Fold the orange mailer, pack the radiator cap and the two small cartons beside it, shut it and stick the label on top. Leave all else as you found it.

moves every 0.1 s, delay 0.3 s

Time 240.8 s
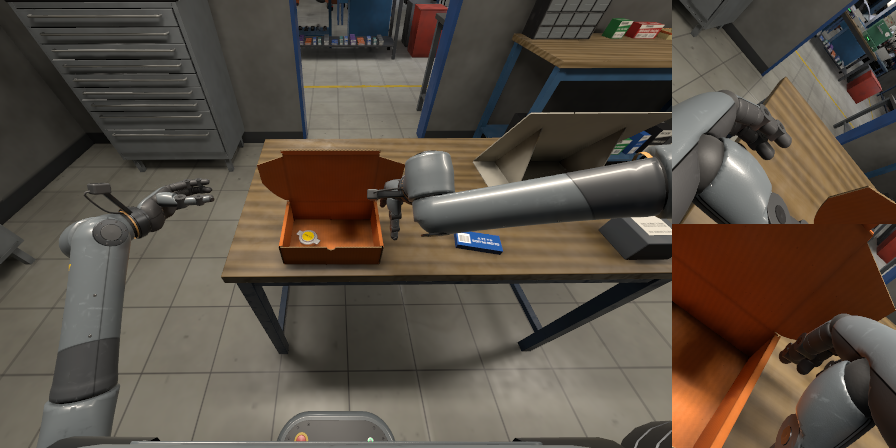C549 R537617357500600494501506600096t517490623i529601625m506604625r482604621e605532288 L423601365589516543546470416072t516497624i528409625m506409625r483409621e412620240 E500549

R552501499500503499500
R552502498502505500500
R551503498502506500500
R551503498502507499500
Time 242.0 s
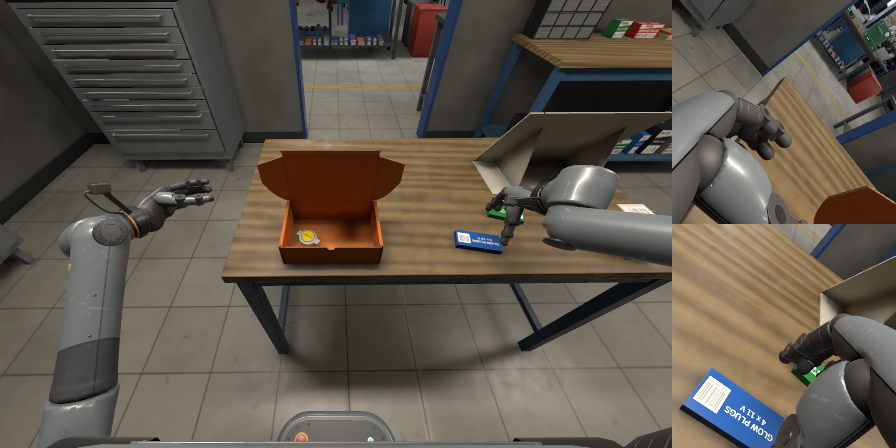C549 R603619355500600500521500598096t517490623i529601625m506604625r482604621e622532252 L423601365589516543546470416072t516497624i528409625m506409625r483409621e412620241 E500549

hold
hold
R495519509500501500500t500509501i500496500m500494500r501494500e497502518
R491538518t500514501i499490500m500489500r501488500e493509537
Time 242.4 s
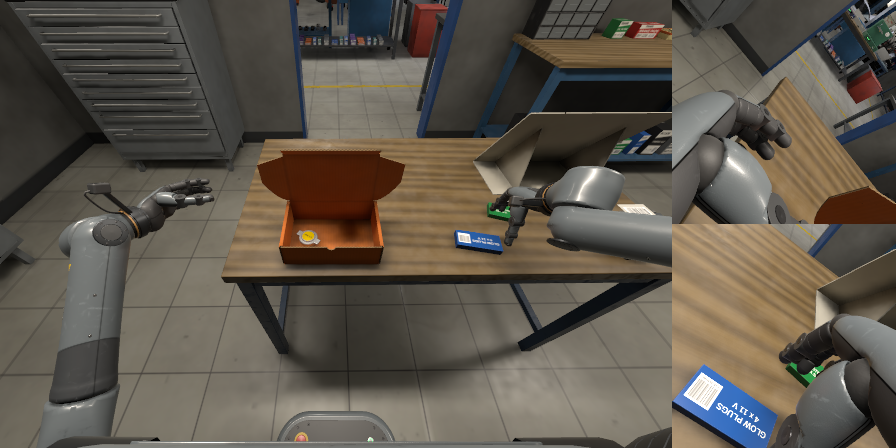C549 R604619354500600500521500598096t517490623i529601625m506604625r482604621e623532251 L423601365589516543546470416072t516497624i528409625m506409625r483409621e412620240 E500549

R492546518t500514500i499491499m500488500r501488500
R495545511t500510500m500488500r501488500
R497537504t500511500i500495499m500488500r501488500
R500526500501501501500t500508500i499490500m500488500r501488500
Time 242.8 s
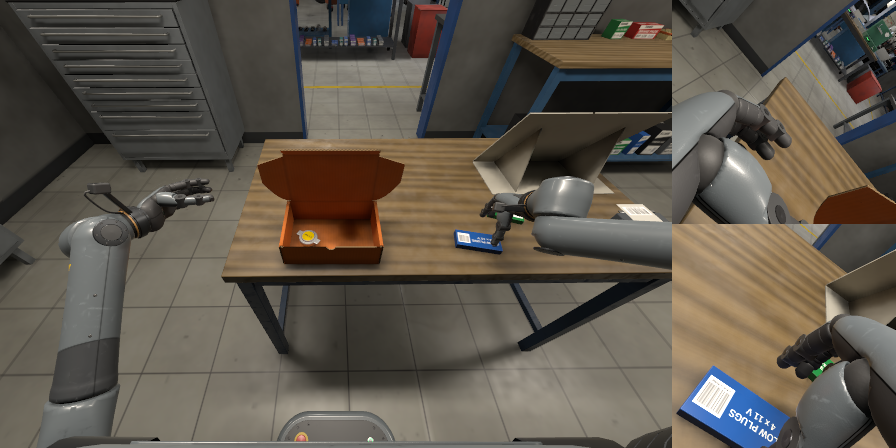C549 R602630359500600500522500598077t517501624i528593627m506596625r483595621e621534260 L423601365589516543546470416072t516497624i528409625m506409625r483409621e412620241 E500549

R501514499t500506500i499488500m500489500r501494500
Rt500498500i499490500m500495500r500499500
Rt500505500i500501500m500501500r500499500
R499501499t501512499i500501500m500500499
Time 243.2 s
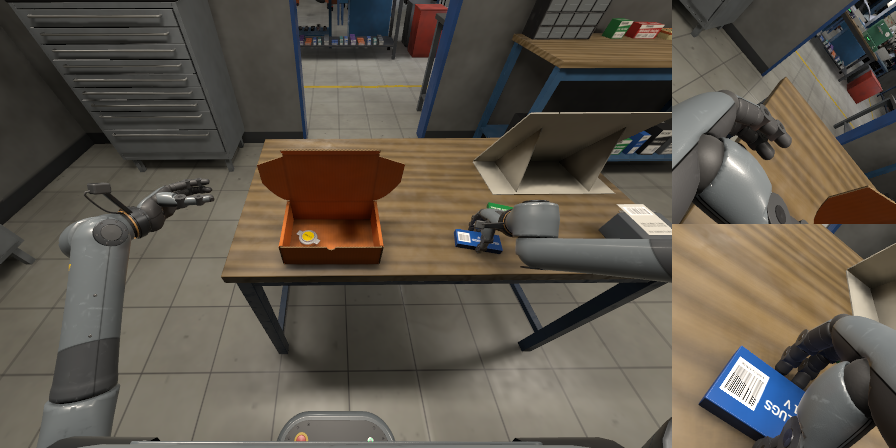C549 R601645361500600500523500597055t517511624i527584625m506582625r484581621e620542269 L423601365589516543546470416072t516497624i528409625m506409625r483409621e412620241 E500549

Rt501519498i500498500m500498499r500498500
Rt501515498i500495499
Rt501516498i499491499m500492499r500497500
R500500501
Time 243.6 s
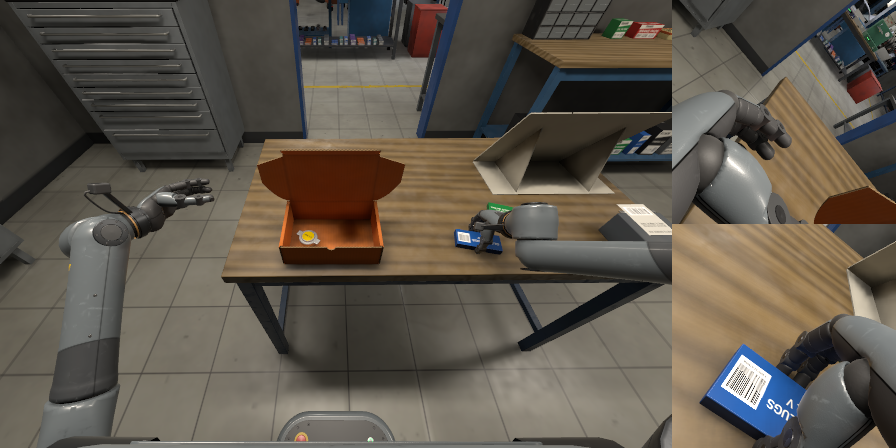C549 R601645361500600500523500597053t517512624i527582625m506581625r484581621e620543269 L423601365589516543546470416072t516497624i528409625m506409625r483409621e412620240 E500549

hold
Rm500493499
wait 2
R500478500
R500456500
R500446500e502474482
R496449499500499499500e501478483
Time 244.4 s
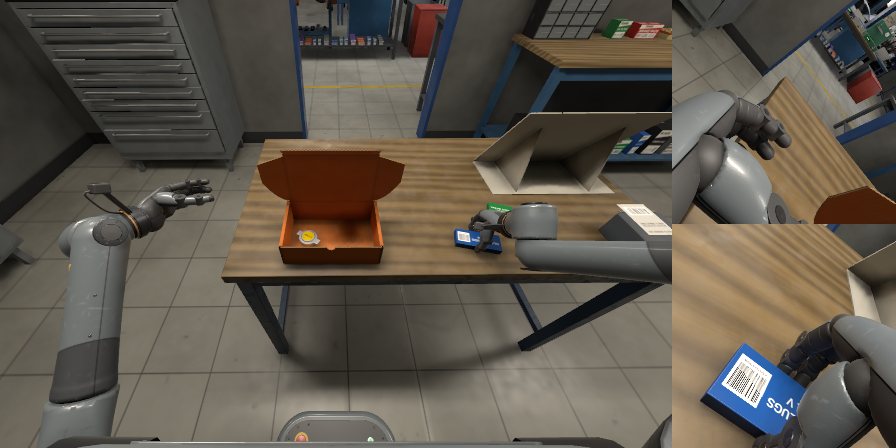C549 R600645361500600500523500597051t517514624i527581625m506581624r484581621e620543269 L423601365589516543546470416072t516497624i528409625m506409625r483409621e412620241 E500549

R486460499499497499500e500485489
R474474497498496500500
R461486496497494500500
R452494495497493500500
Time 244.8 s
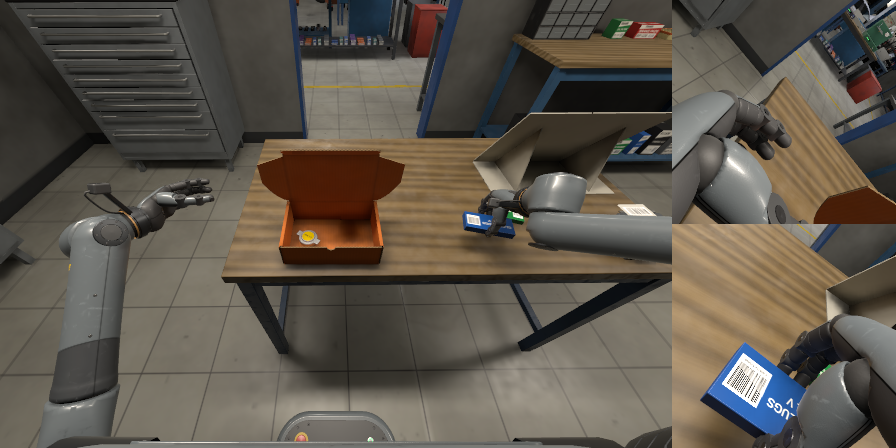C549 R600625361500600501522499597051t517514624i527581625m506581625r484581621e621533261 L423601365589515543546470416072t516497624i528409625m506409625r483409621e412620241 E500549

R448498494497492501500
R448499494496492501500e490496521
R448500495496492500500e488495524
R448499496497493500500e487497525
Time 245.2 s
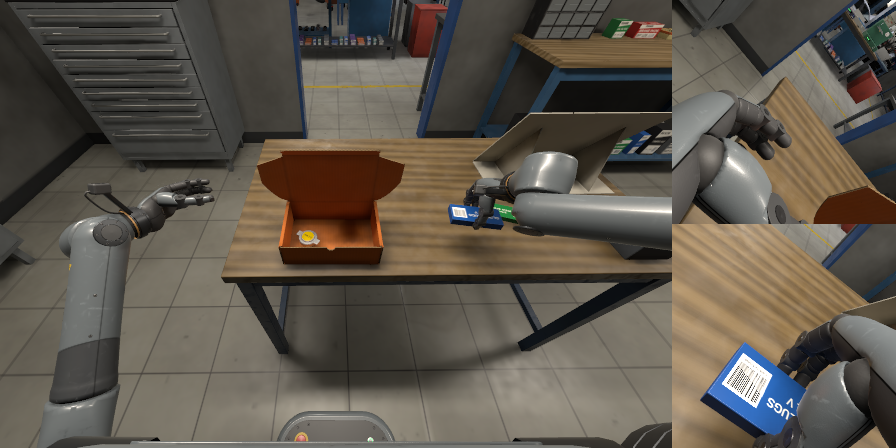C549 R587618360500600497515502599051t517514624i527581625m506581625r484581621e619531263 L423601365589516543546470416072t516497624i528409625m506409625r483409621e412620240 E500549

R448498497499496501500e486499526
R449498499502498501500e482500528
R449499500503499500500
R448498501502500500500
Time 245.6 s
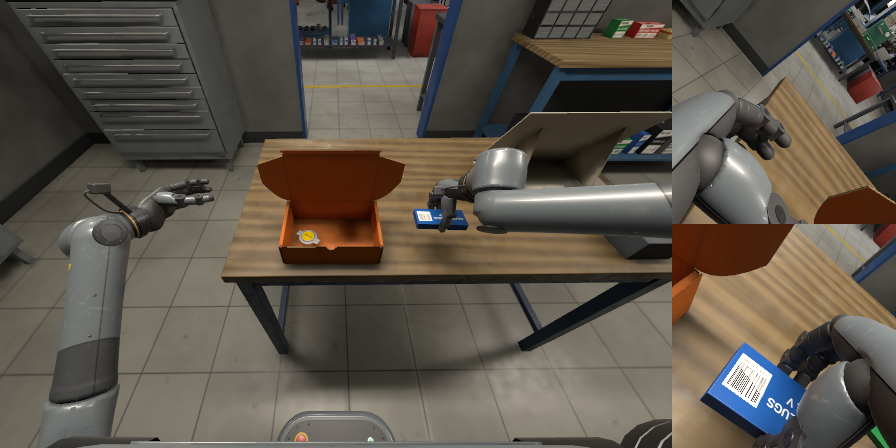C549 R561617357500600492502508600051t517514624i527581625m506581625r484581621e615529273 L423601365589516543546470416072t516497624i528409625m506409625r483409621e412620240 E500549

R448498501502500500500
R448498501503500500500
R448498501503500501500e467503529
R449499502503500501500e465502527
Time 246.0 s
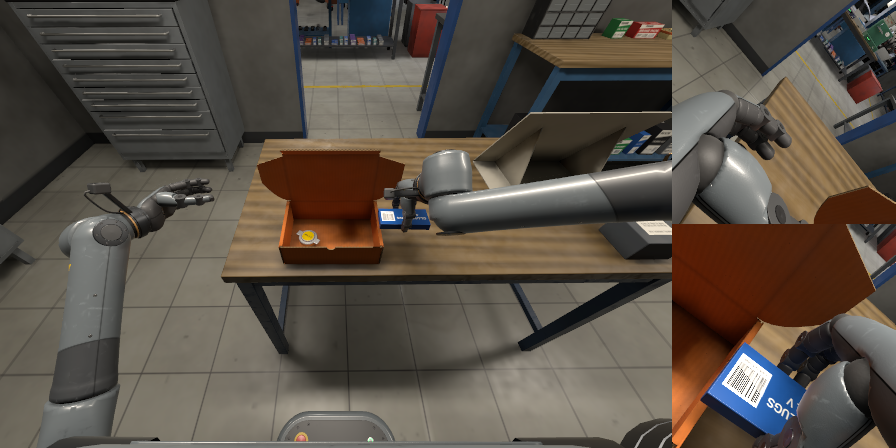C549 R538617358500600494501506600051t517514624i527581625m506581625r484581621e606530286 L423601365589516543546470416072t516497624i528409625m506409625r483409621e412620240 E500549

R455504504e466507524
R464513505502500500500e469512520
R478527508e476520516
R491539511e483526512
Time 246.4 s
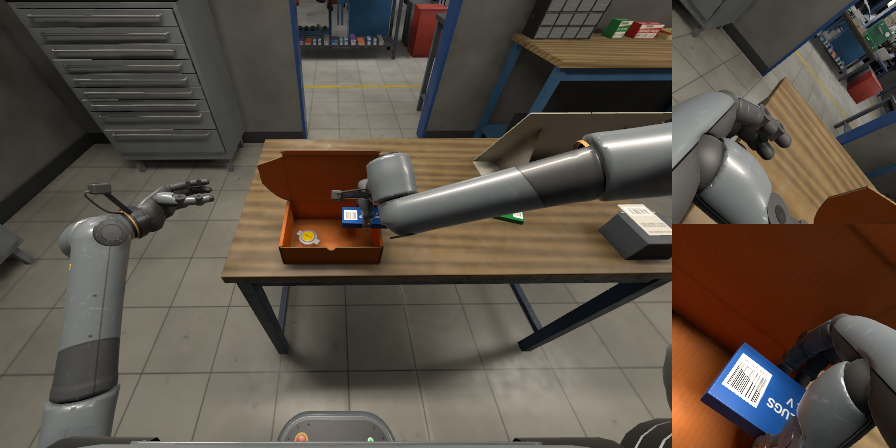C549 R515617359500600498501502600051t517514624i527581625m506581625r484581621e592532299 L423601365589516543546470416072t516497624i528409625m506409625r483409621e412620240 E500549

R499542509e489527508
R502539506e493525505
R502532504e496521503
R501525502e496517503
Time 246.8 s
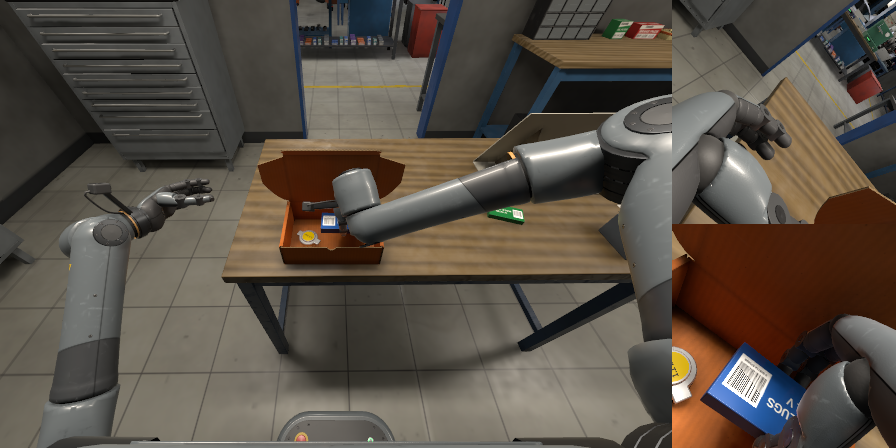C549 R504628363500600500501500600051t517514624i527581625m506581625r484581621e581540307 L423601365589516543546470416072t516497624i528409625m506409625r483409621e412620240 E500549

R500514500
hold
hold
R501499500
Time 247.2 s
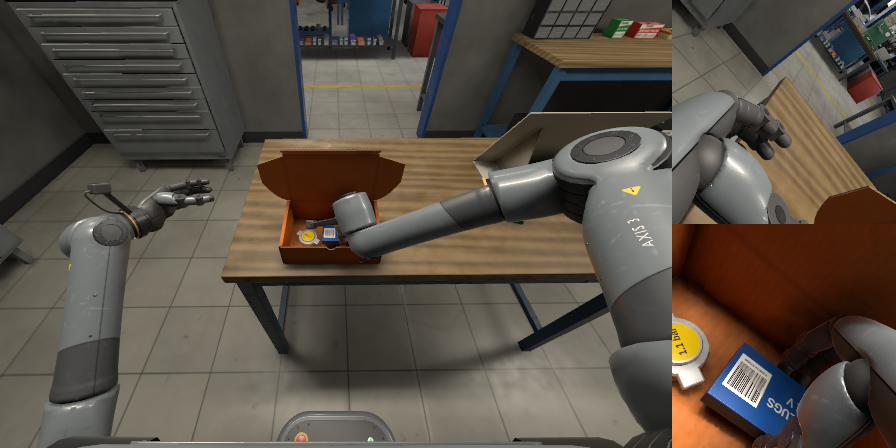C549 R505641364500600500501500600051t517514624i527581625m506581625r484581621e578549308 L423601365589516543546470416072t516497624i528409625m506409625r483409621e412620240 E500549

hold
Rt500516498r500497499
hold
R500499501
hold
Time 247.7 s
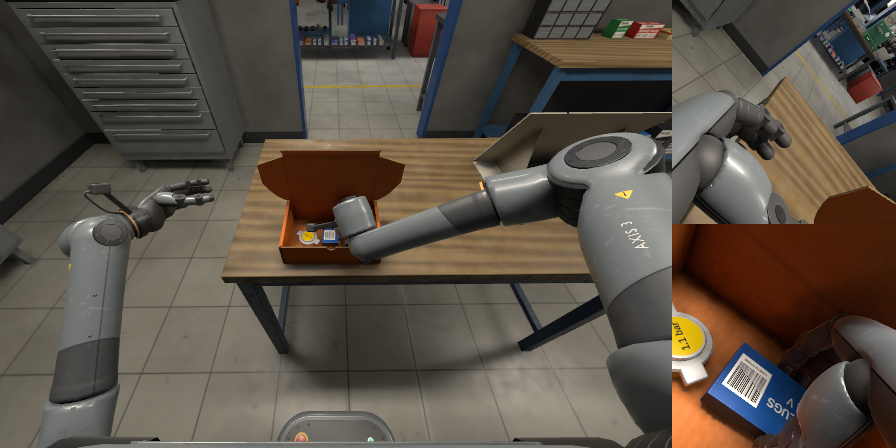C549 R505643365500600500501500600051t517514624i527581625m506581625r484581621e578550308 L423601365589516543546470416072t516497624i528409625m506409625r483409621e412620240 E500549

R500499500
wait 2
R500501500t500508500i500496500m500497500r500499500
R500500499t501500500i500499500m500499500r500499500
R500493498t500499500i500501500m500501500r500501500
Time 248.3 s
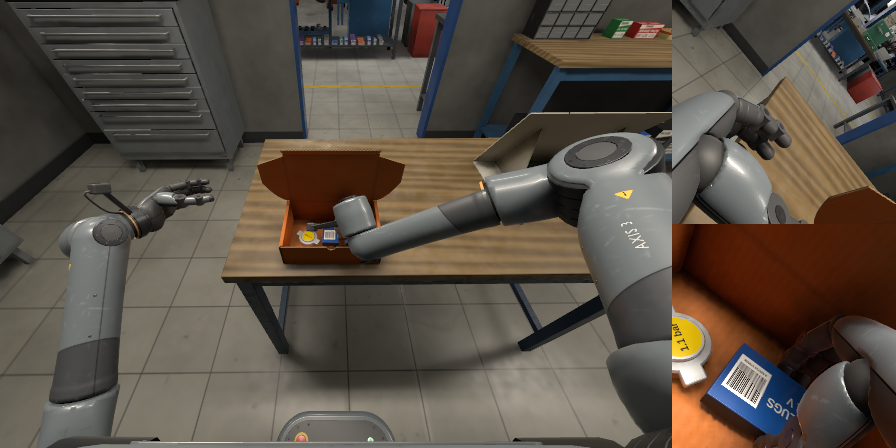C549 R505643365500600500501500600051t517513624i527581625m506581625r484581621e578550308 L423601365589516543546470416072t516497624i528409625m506409625r483409621e412620240 E500549

R500483499t500499500i500502500m500502500r500502500
R500469497t500499500i500503500m500503500r500503500
R501458495t500498500i500503500m500503500r500504500e508472495
R502454492t500492500i501508500m500508500r499508500e509468493
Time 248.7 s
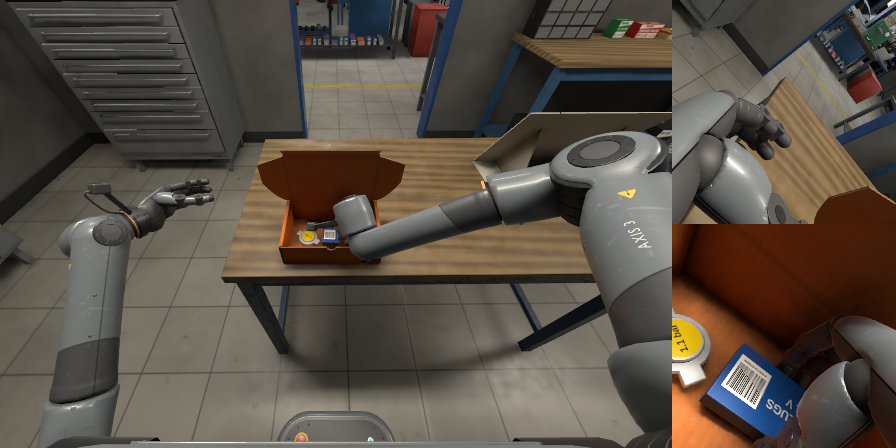C549 R505642365500600500501500600054t517511624i527582625m506582625r484581621e578550308 L423601365589516543546470416072t516497624i528409625m506409625r483409621e412620240 E500549

R505457489t500487500i501512500m500513500r499513500e513472490
R517468488499500499500t500484500i501516500m500516500r499513500e520478486
R529481490498500499500t500486499i501510501m500514500r499511500e527483482
R541492494497500500500i501506500r499508500e532490478
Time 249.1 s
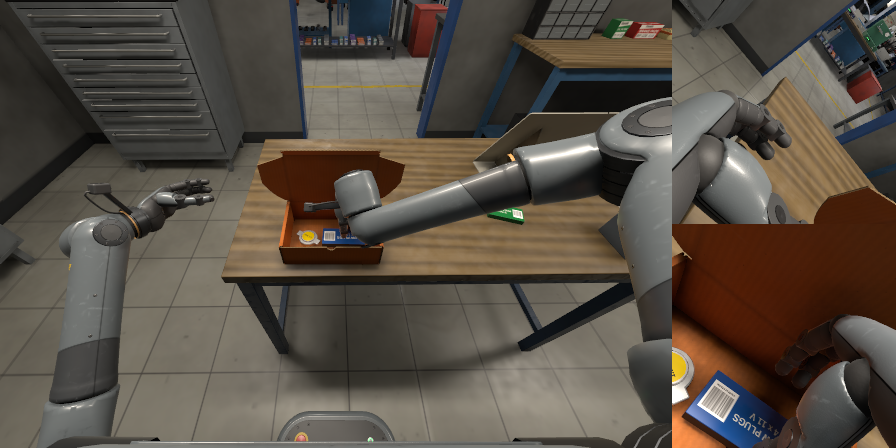C549 R505624362500600501501499600065t517506624i527588625m506588625r484588621e582539306 L423601365589516543546470416072t516497624i528409625m506409625r483409621e412620240 E500549

R550499497497500500500i500502499r500505500e535494474
R553501499497500500500r500503500e535497471
R552501499497500500500e531496470
R552502499e527496470
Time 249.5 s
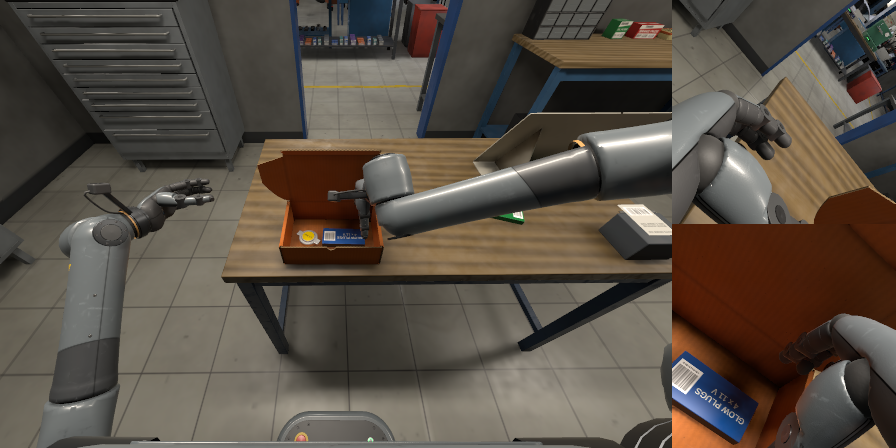C549 R520616358500600498501502600096t517491623i529602625m506604625r482602621e593532298 L423601365589515543546470416072t516497624i528409625m506409625r483409621e412620240 E500549

R551501500498500499500
R551502500497500499500
R551502502497501500500
R551501507499503500500
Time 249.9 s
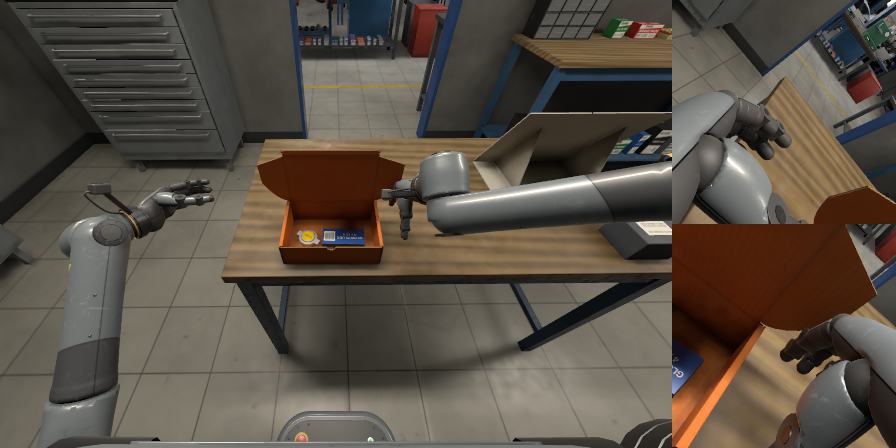C549 R543617358500600495501505600096t517490623i529603624m506604625r482604621e607530285 L423601365589516543546470416072t516497624i528409625m506409625r483409621e412620240 E500549

R551501512501505500500
R549502514501506499500e506498487
R549502516501506499500
R548501518502507500500
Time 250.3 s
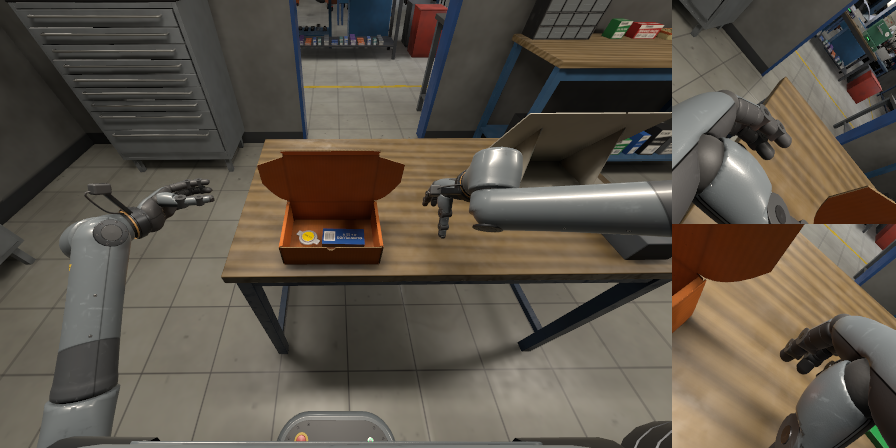C549 R565618359500600492504508600096t517490623i529603624m506604625r482604621e615530273 L423601365589516543546470416072t516497624i528409625m506409625r483409621e412620240 E500549

R549501517502507500500
R550501516502506499500
R549501517502506499500
R548501517502507499500e498501505
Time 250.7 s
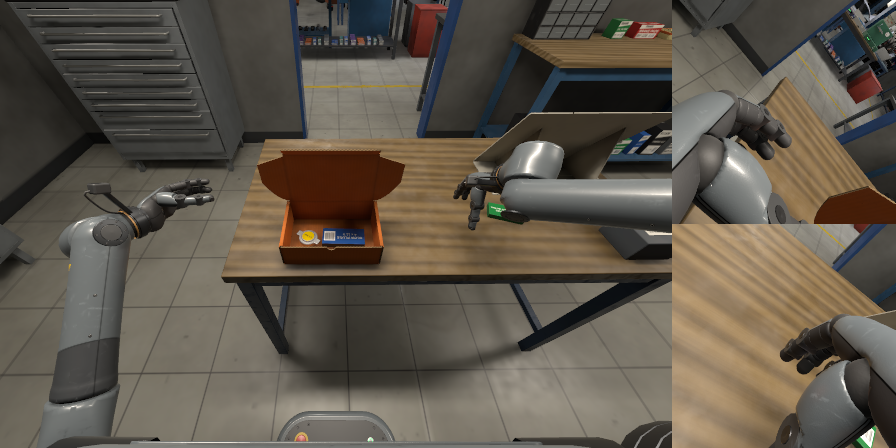C549 R587618366499600494513506599096t517490623i529603624m506604625r482604621e617530268 L423601365589516543546470416072t516497624i528409625m506409625r483409621e412620240 E500549

R548501517502507499500e496500509
R549501517502506500500
R549502517502506500500
R549502517502507499500
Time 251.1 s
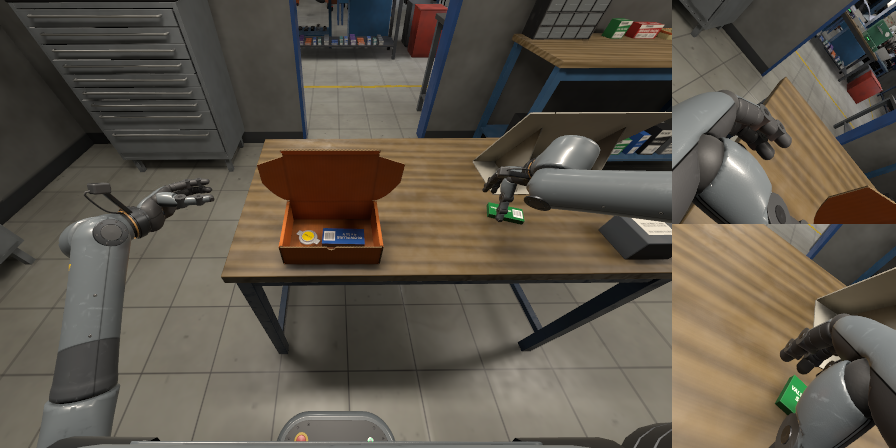C549 R609619373500600497523503597096t517490623i529603624m506604625r482604621e617532269 L423601365589516543546470416072t516497624i528409625m506409625r483409621e412620240 E500549

R545501515502506499500
R527500509501503499500
R509500503
R501499500
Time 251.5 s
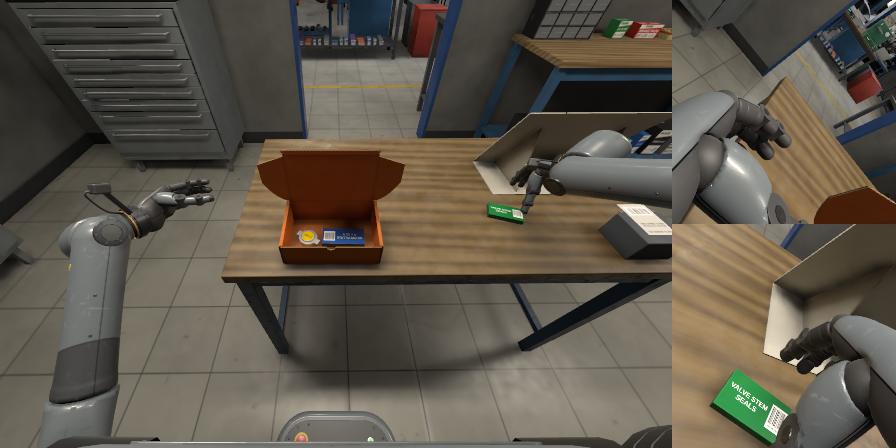C549 R630620381499600499532501595096t517490623i529603624m506604625r482604621e615534274 L423601365589516543546470416072t516497624i528409625m506409625r483409621e412620240 E500549

hold
R499503502t500505501i499495501m500498500r500497500
R498519511500501500500t500511501i499489501m500493500r501491500
R496536519t500514501i499486501m500489500r501488500
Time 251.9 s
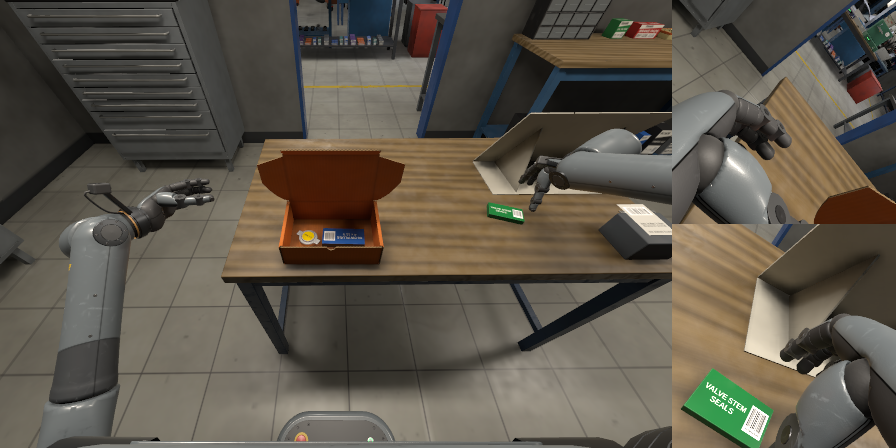C549 R635620382500600500533500594096t517490623i529604624m506604625r482604621e614536277 L423601365589516543546470416072t516497624i528409625m506409625r483409621e412620240 E500549

R495545518t500511500i499489500m500489500r501488500e483528528
R496545513t500509500i499490500m500489500r501488500e483528523
R499537506t500510500i499490500m500488500r501488500e487524516
R500527501t500511500i499489500m500488500r501488500
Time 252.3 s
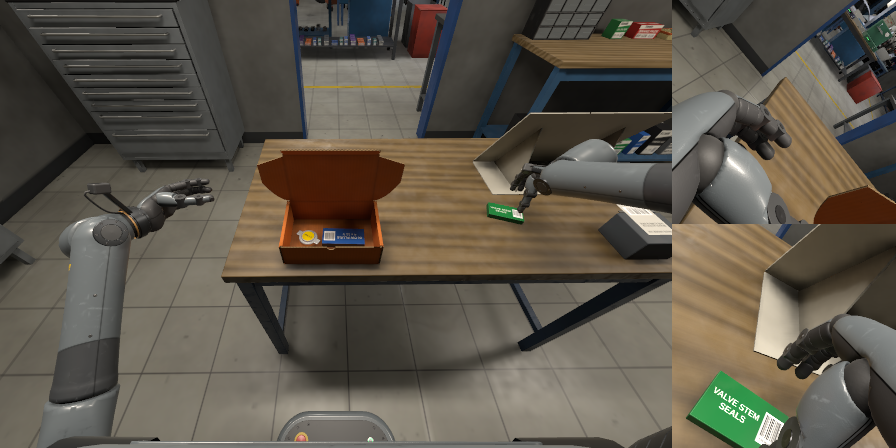C549 R634630387500600500534500594075t517502624i528591625m506596625r483594621e611541283 L423601365589516543546470416072t516497624i528409625m506409625r483409621e412620241 E500549

R501514499i500496500m500489500r500495500
R501505499t500496500i500501500m500495500r500499500
R501502499500501500500t500500499i500498499m500500499
Rt500507499i500494499m500499499r500499500
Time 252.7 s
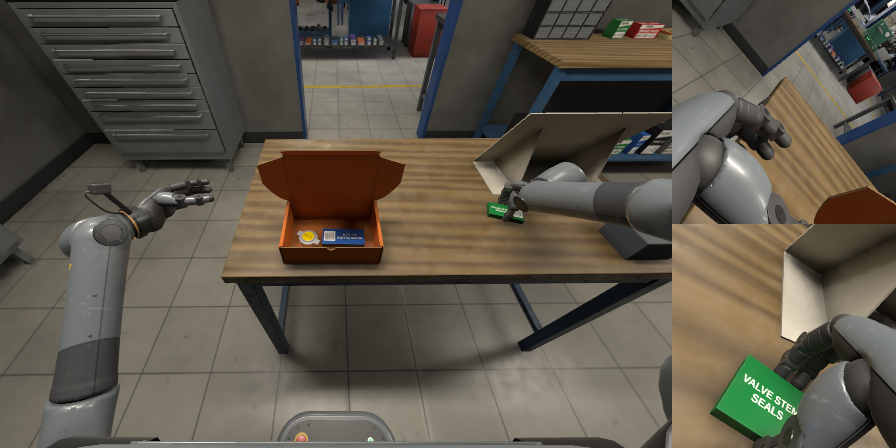C549 R633644390500600500534500594053t517511624i527580625m506581625r484580621e606552291 L423601365589516543546470416072t516497624i528409625m506409625r483409621e412620240 E500549

Rt501516498i499491499m500498499r500498500
R500500500t501516499m500497500
R499500501t501517498i499490499m500494499r500498500
Ri499489499
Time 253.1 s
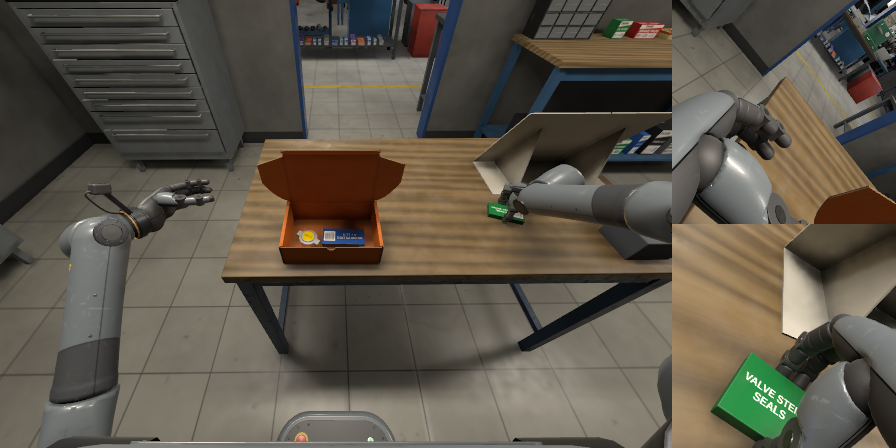C549 R633645390500600500535500594053t517511623i527579624m506580624r484580621e606552290 L423601365589516543546470416072t516497624i528409625m506409625r483409621e412620240 E500549

Rr500497500
hold
hold
hold
hold
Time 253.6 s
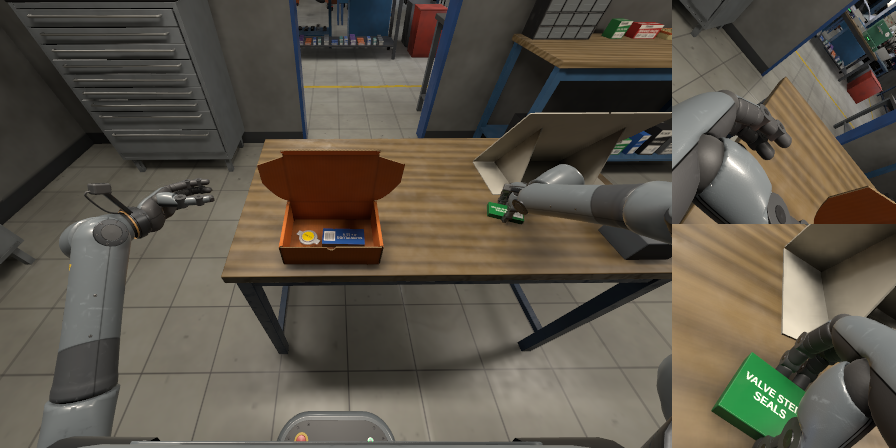C549 R633645390500600500535500594051t517512623i526579625m506579624r485579621e605553291 L423601365589516543546470416072t516497624i528409625m506409625r483409621e412620240 E500549

hold
R500500499
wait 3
R499478500
R499456500
R499446499
R496449497500499500500e508470486
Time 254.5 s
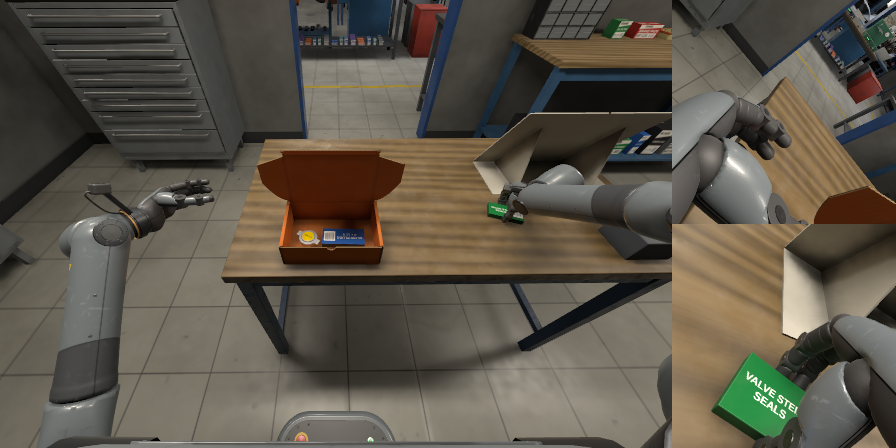C549 R633645390500600500535500594051t517512623i526579625m506579624r485579621e606552291 L423601365589516543546470416072t516497624i528409625m506409625r483409621e412620240 E500549

R487460494499498500500e507474486
R475475489499496500500e509480483
R464487484499495500500e509484482
R456495480498494501500
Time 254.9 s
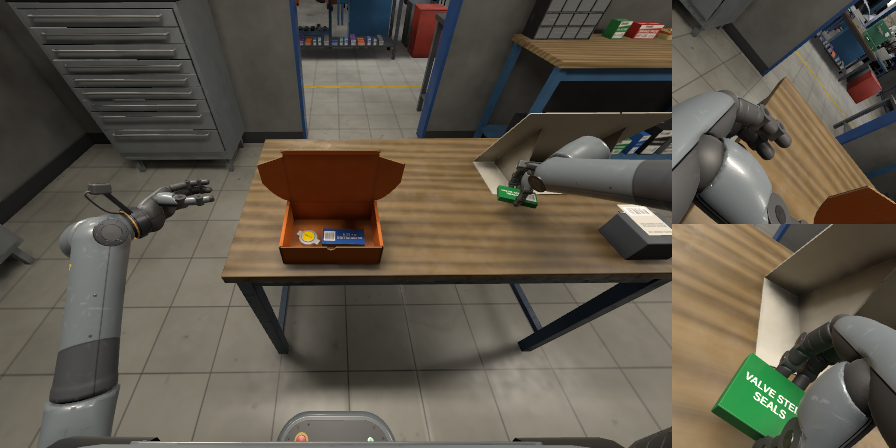C549 R633624389500600501535499594051t517512623i526579625m506579624r485579621e610540285 L423601365589516543546470416072t516497624i528409625m506409625r483409621e412620241 E500549

R452499478498493501500
R452500478498493501500
R452501478498494501500
R452501478498494501500
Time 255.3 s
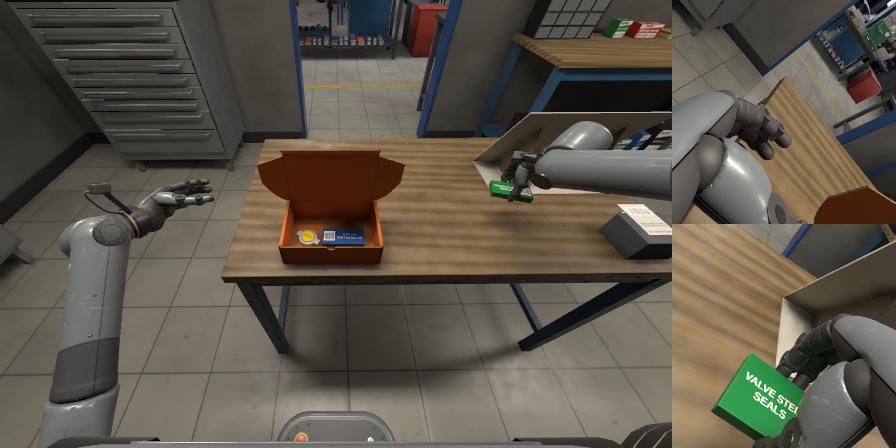C549 R618617383500600499528501596051t517512623i526579625m506579624r485579621e613532277 L423601365589516543546470416072t516497624i528409625m506409625r483409621e412620240 E500549

R452500479498493501500e501494495
R452500479498493501500
R452500478498494500500
R453500478497494500500
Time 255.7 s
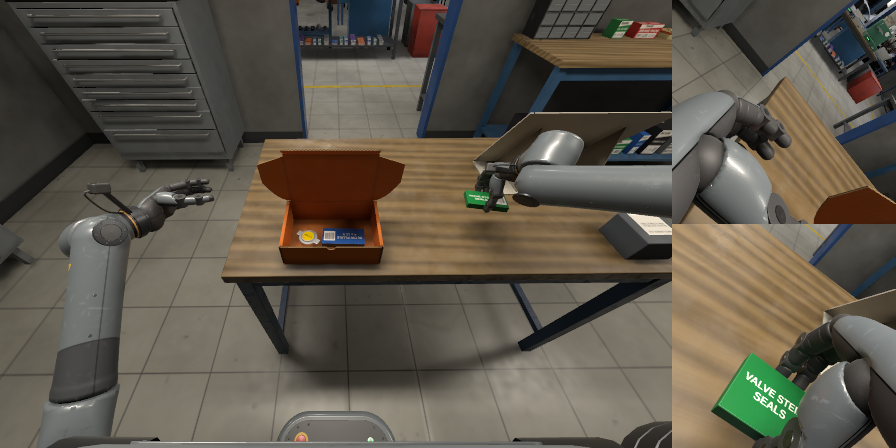C549 R597617373500600497519503598051t517512623i526579625m506579624r485579621e616531271 L423601365589516543546470416072t516497624i528409625m506409625r483409621e412620240 E500549

R453499479498494501500
R452500480498494501500e494496509
R451500484499495501500
R450499490500497500500
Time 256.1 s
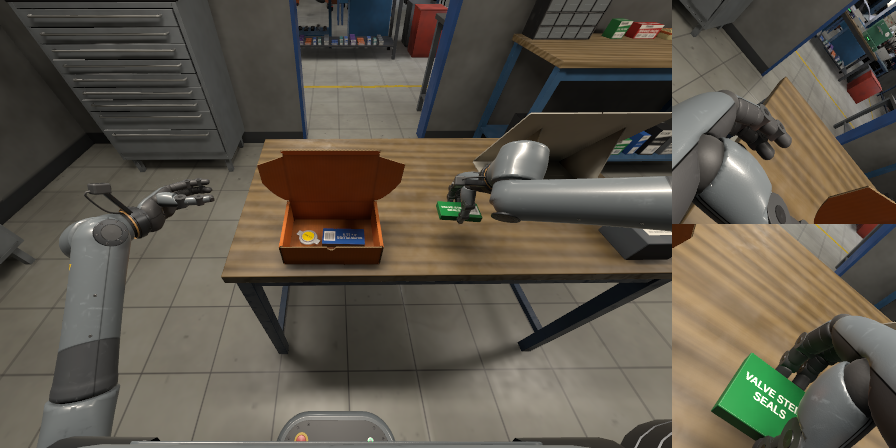C549 R575617364501600494509506599051t517512623i526579625m506579624r485579621e616530271 L423601365589516543546470416072t516497624i528409625m506409625r483409621e412620240 E500549

R449499496501498500500
R448498500502499501500e477499530
R448499501502500501500
R448498502502500500500
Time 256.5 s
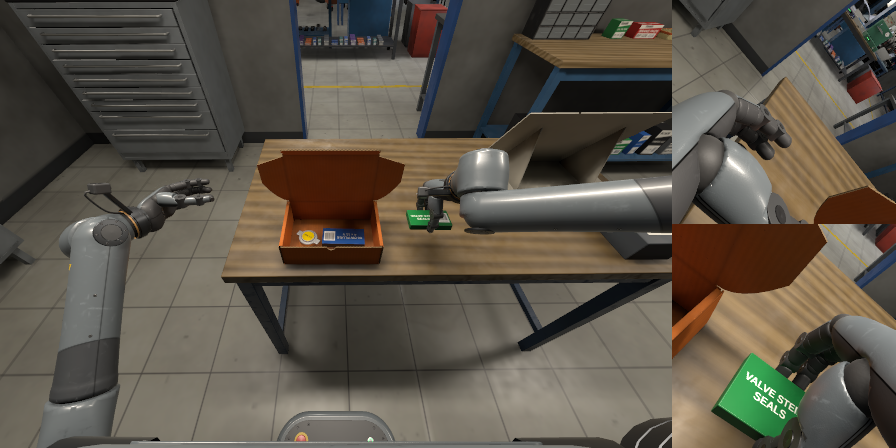C549 R554617357500600493502507600051t517512623i526579625m506579624r485579621e612529277 L423601365589516543546470416072t516497624i528409625m506409625r483409621e412620241 E500549

R448499501502500500500
R449499501503500500500e467504528
R452502502503500500500e465505526
R457507504503499500500e468508522
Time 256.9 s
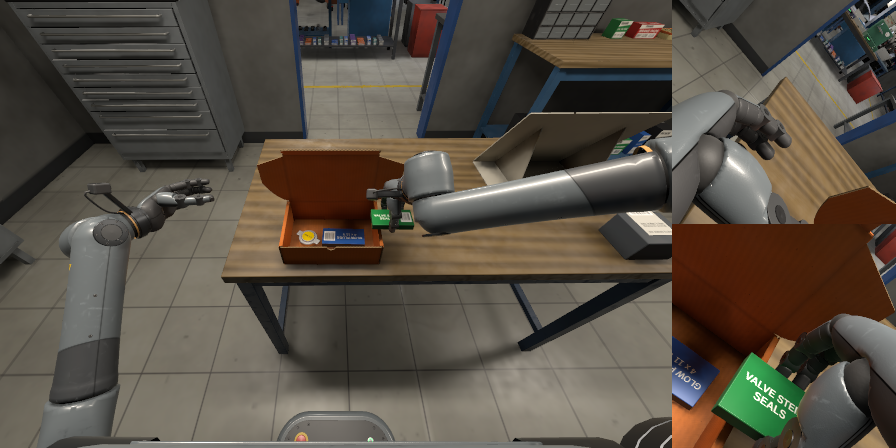C549 R534617358500600495501505600051t517512623i526579625m506579624r485579621e602530291 L423601365589516543546470416072t516497624i528409625m506409625r483409621e412620240 E500549

R469519507e471516519
R481530510501500501500e477520515
R492536510
R499536508
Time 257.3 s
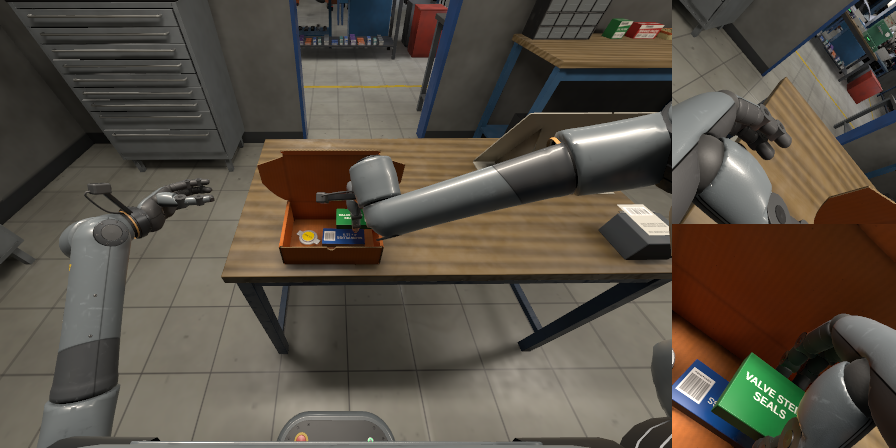C549 R510618359501600499501501600051t517512623i526579625m506579624r485579621e587532302 L423601365589516543546470416072t516497624i528409625m506409625r483409621e412620240 E500549

R502532506
R501526503
R500515501
hold
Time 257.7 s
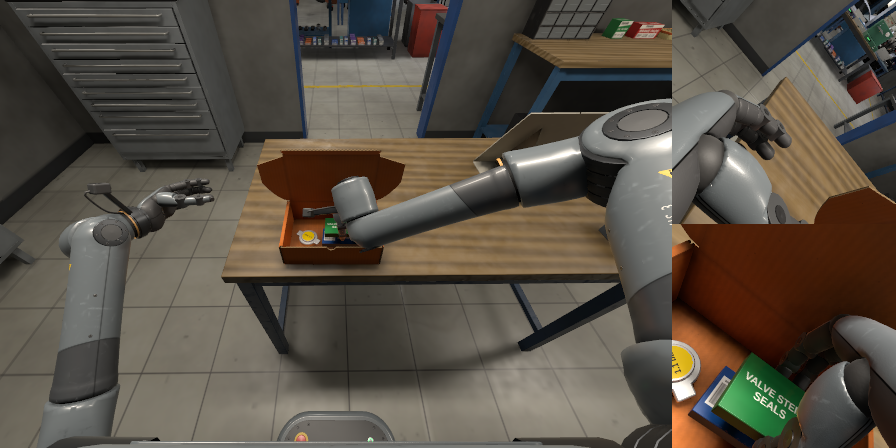C549 R504632364500600500501500600051t517512623i526579625m506579624r485579621e579542308 L423601365589516543546470416072t516497624i528409625m506409625r483409621e412620240 E500549

hold
Rt502517499m500496500r500497499
hold
hold
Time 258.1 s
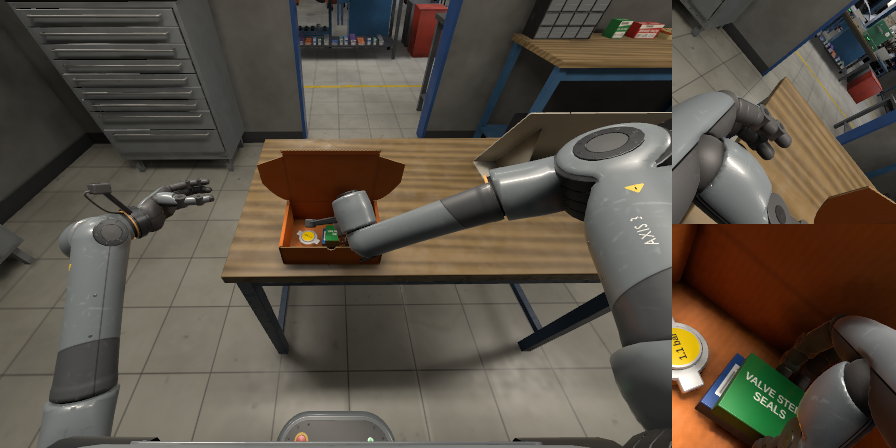C549 R504640365500600500501500600051t517512623i526579625m506579624r485579621e578547308 L423601365589516543546470416072t516497624i528409625m506409625r483409621e412620240 E500549

hold
R501499501
hold
hold
hold
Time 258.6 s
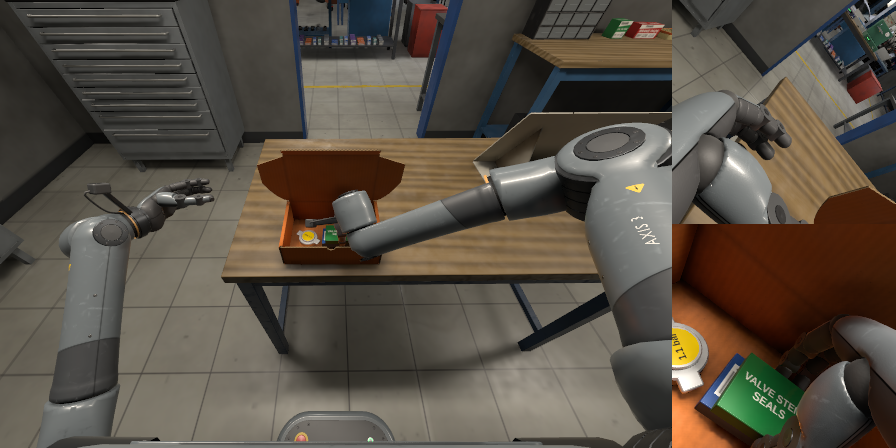C549 R504640365500600500501500600051t517512624i526579625m506579625r485578621e578547308 L423601365589516543546470416072t516497624i528409625m506409625r483409621e412620240 E500549

Rt501509500i500495500m500498500r500499500
R500498499t500500499i500499500m500499500r500499500
R500491499t500499500i500501500m500501500r500501500
R500482498t500499500i500502500m500502500r500502500e500485499
R500469495t500499500i500503500m500503500r500503500
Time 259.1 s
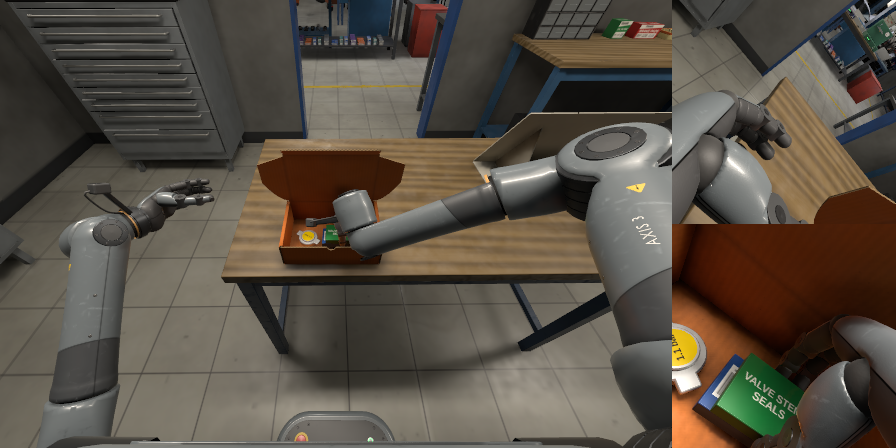C549 R505639365500600500501500600052t517511624i526579625m506579625r485578621e579547308 L423601365589516543546470416072t516497624i528409625m506409625r483409621e412620240 E500549

R500459492t500498500i500503500m500503500r500503500
R501457488499501500500t500494500i501508500m500508500r499509500
R504461485498502501500t500495500
R511475489497506506500t500497500e519485487
